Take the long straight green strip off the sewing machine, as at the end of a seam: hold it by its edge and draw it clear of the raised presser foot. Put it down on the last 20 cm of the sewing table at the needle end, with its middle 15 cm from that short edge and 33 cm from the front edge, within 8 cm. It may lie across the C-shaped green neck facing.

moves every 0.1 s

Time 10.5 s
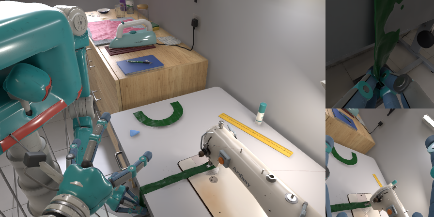C535 R474580332526507596597497474126t500427623i572500623m500572623r428500623e395609283 L482679362590539479514429431000t500506626i507500628m500493628r493500628e421633440

hold
hold
hold
hold
hold
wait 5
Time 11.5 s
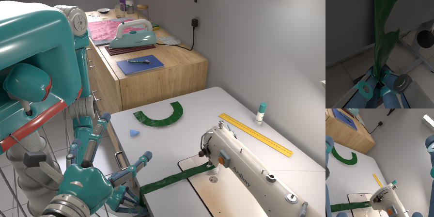C535 R474580332526507596597497474126t500427623i572500623m500572623r428500623e395609283 L482679362590539479514429431000t500506626i507500628m500493628r493500628e421633440

hold
hold
L497497498500501500500
L493494496500502501500
L488490493500504501500
L484485491500506500500
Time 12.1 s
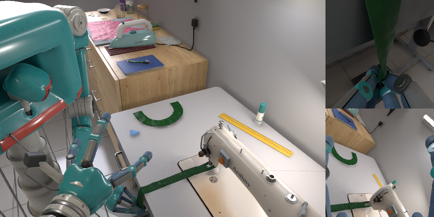C535 R474580332526507596597497474126t500427623i572500623m500572623r428500623e395609283 L479677360589540476513430430000t500505626i507500628m500493628r493500628e419633441

L484476490500509501500
L486468490500512502500
L491460493501514503500
L496456497502515504500
L503454502502516504500e528502525
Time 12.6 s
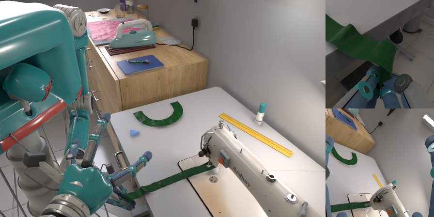C535 R474580332526507596597497474126t500427623i572500623m500572623r428500623e395609283 L473660356579545458500431427000t500505626i507500628m500493628r493500628e417634449

L508456509503515504500e553499527
L512462518504513505500e562494529
L514469526504510505500e560488532
L516477536505507505500e559480538
L519485543505505505500e558472543
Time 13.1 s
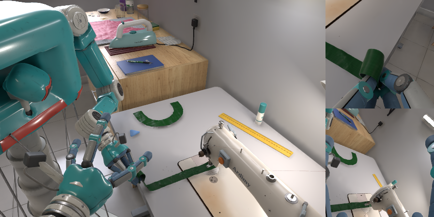C535 R474580332526506596597497474126t500427623i572500623m500572623r428500623e395608283 L479643367565555447491436423000t500505626i507500628m500494628r494500628e447630466

L522489547505504504500e557463547
L523490549505503504500e553453549
L523490550505502504500e547443548
L523490551505502504500e535440548
L524492550506502504500
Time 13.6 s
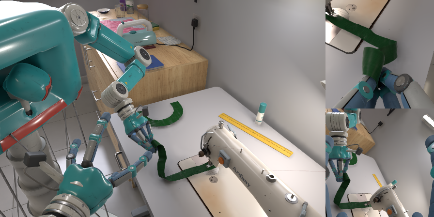C535 R474580332526507596597497474126t500427623i572500623m500572623r428500623e395608283 L491638393557564449491443418000t500505626i507500628m500493628r494500628e473604492

L526493550506502504500
L527495549505501504500
L529498548505501504500
L530501546504501504500
L532502545504500503500
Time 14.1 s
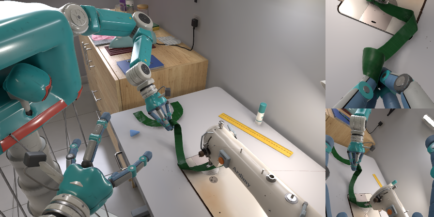C535 R474580332526506596597497474126t500427623i572500623m500572623r428500623e395609283 L506637419551573454493450413000t500505626i507500628m500493628r493500628e473575512

L533503546505500503500
L533504545505500503500
L533505544504500503500e500463504
L531504542504500503500e504467499
Re500500499 L526502535503500503500e504475497
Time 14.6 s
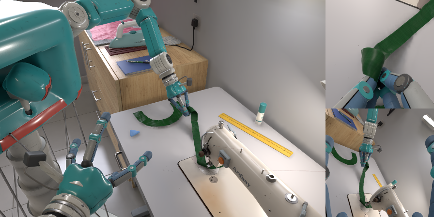C535 R474580332526507596597497474126t500427623i572500623m500572623r428500623e395608283 L524640444546579461496457410000t500505625i507500628m500494628r494500628e472555517

L518502526503500502500e504482496
L516501521502500502500e508483491
L515501521502500502500e511480488
L515502521502500502500e512479486
L514501522502500501500e514478483
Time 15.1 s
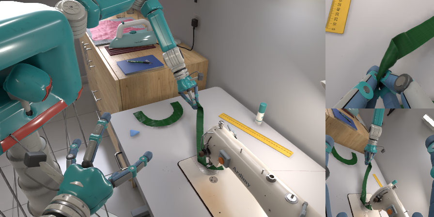C535 R474580332526507596597497474126t500427623i572500623m500572623r428500623e395608283 L533641455543582463498460408000t500505625i507500628m500493628r494500628e477544512

L513502523503500501500e514481482
L514500525503500502500
L513500528502500502500
L510498527502500501500
L505497524e500497499
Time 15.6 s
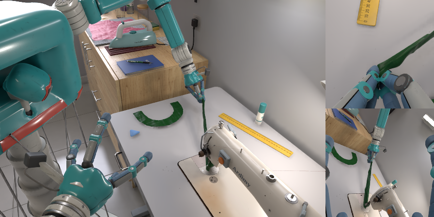C535 R474580332526507596597497474126t500427623i572500623m500572623r428500623e395608283 L541642469541585466498463407000t500505626i507500628m500493628r494500628e483536503

R499498501 L502497523
L500498525
L500497526
L500496528
L498497526
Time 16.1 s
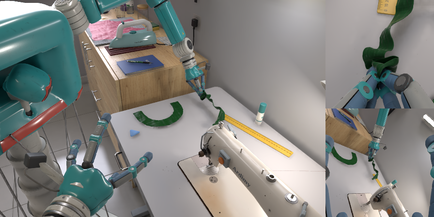C535 R474580332526506596597497474126t500427623i572500623m500572623r428500623e395608283 L542641478541585467499464407000t500505626i507500628m500493628r494500628e480535506

L499496514
L500497508
L500498506
L500499505e496503505
Le497503504
